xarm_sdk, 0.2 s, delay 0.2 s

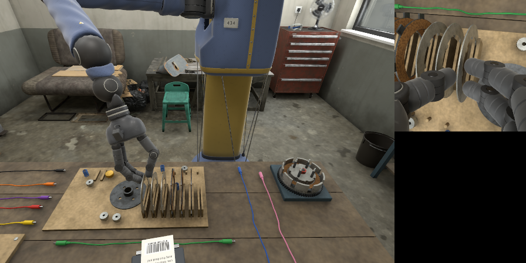R 798 -357 126, 35 33 -87, 18 -94 -29, 8, tips 0 -16 176, 15 14 178, -15 14 178. Base. Camera 1228 -190 579, -82 -1 -57, -2 100 1
arm.set_servo_cartesian([798.4, -357.3, 125.6, -161.7, -23.0, 3.2])
arm.set_gripper_position(43)
arm.move_thumb(0.0, -16.1, 176.2)
arm.move_index(15.2, 14.1, 178.1)
arm.move_middle(-15.2, 14.1, 178.3)
base.move(0.0, 0.0, 0.0)

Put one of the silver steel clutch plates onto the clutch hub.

arm.set_servo_cartesian([798.0, -355.9, 125.8, -161.7, -23.0, 3.2])
arm.set_gripper_position(0)
arm.move_thumb(0.0, 0.6, 169.8)
arm.move_index(15.2, -0.7, 173.5)
arm.move_middle(-15.2, -0.8, 173.7)
